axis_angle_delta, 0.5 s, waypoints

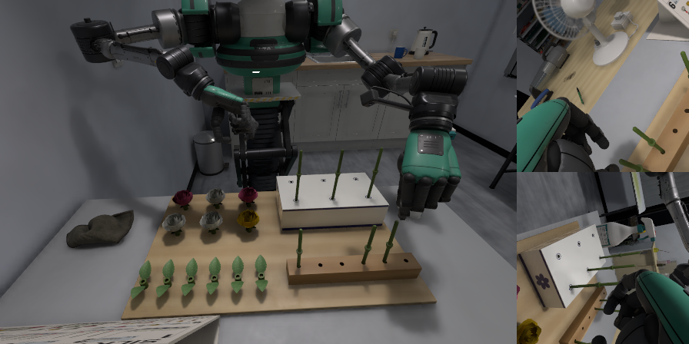R 448 -104 1023, 53 11 -84, -20 98 1, 15, tips 17 26 106, 18 67 107, 7 44 74, -10 40 66, -22 39 60. L 657 185 977, 4 2 -100, -88 47 -2, 10, tips 15 -29 124, 15 -65 126, 6 -44 74, -10 -41 66, -21 -40 59. Base. Camera 961 -97 1272, -84 6 -54, 9 100 -3

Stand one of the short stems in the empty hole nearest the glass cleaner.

right position: 0.0 0.0 0.0; gripper: 1.5; thumb: 0.0 -0.1 0.0; index: 0.0 0.0 0.0; middle: 0.0 0.0 0.0; ring: 0.0 0.0 -0.1; little: 0.0 0.0 0.0
left position: 0.1 0.1 -4.4; rotation: 1.00 -0.08 0.04 0.7; gripper: 0.3; thumb: -0.1 -0.4 0.1; index: 0.1 0.7 0.0; middle: 0.0 0.0 0.0; ring: 0.0 0.0 0.0; little: 0.0 0.0 0.0
base: 0.0 0.0 0.0
